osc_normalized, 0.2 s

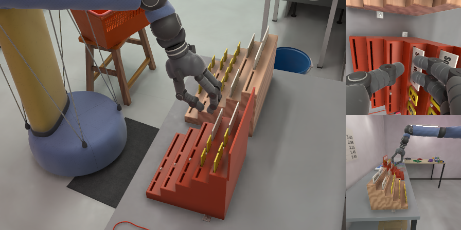R 818 -722 205, 37 -7 -93, 91 -17 38, 13, tips 0 -10 176, 15 26 178, -15 26 178. Base. Camera 937 -1644 1054, -16 71 -69, 98 18 -4

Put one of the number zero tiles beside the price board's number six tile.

[0.009, 0.296, -0.041, 0.000, 0.000, 0.000, 0.82, 0.000, 0.000, 0.000, 0.000, 0.000, 0.000, 0.000, 0.000, 0.000, 0.000, 0.000, 0.000]
